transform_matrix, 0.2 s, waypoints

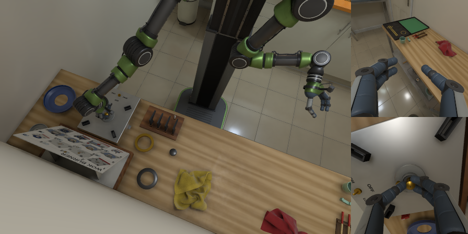R 517 -505 88, 0 0 -100, 98 -20 0, 9, tips 0 -14 144, 12 10 146, -12 14 146. L 241 517 310, 53 63 -57, 76 -65 0, 50, tips 0 34 145, 12 -33 147, -12 -33 147. Base. Camera 864 -29 1190, -38 -9 -92, -32 95 4
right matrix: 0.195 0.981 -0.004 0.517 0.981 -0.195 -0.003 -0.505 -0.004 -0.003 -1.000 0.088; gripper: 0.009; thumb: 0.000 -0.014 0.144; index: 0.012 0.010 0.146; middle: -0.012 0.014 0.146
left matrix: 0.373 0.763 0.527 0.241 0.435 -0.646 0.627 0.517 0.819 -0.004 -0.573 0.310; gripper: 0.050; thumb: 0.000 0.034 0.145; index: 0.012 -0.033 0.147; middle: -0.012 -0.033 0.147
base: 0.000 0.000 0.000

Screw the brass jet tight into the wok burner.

right matrix: -0.137 0.991 0.005 0.516 0.991 0.137 -0.004 -0.509 -0.005 0.004 -1.000 0.090; gripper: 0.010; thumb: 0.000 -0.016 0.144; index: 0.012 0.012 0.146; middle: -0.012 0.015 0.146
left matrix: 0.373 0.763 0.528 0.240 0.435 -0.646 0.627 0.517 0.820 -0.004 -0.573 0.310; index: 0.012 -0.033 0.146; middle: -0.012 -0.033 0.146
